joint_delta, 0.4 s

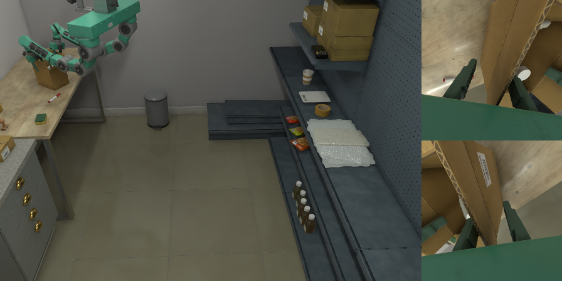R joints -13 30 28 61 135 147 150, 584 -49 1042, 5 24 -97, -17 -95 -25, 45. L joints -6 32 43 36 137 145 123, 602 118 1042, -4 -24 -97, -18 -95 24, 60. Torso joints 340. Base. Camera -1553 2079 2282, 29 -75 -60, -93 -36 0

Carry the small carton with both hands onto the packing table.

R545457598480409617369553 L546540523447464546421540 B500500500
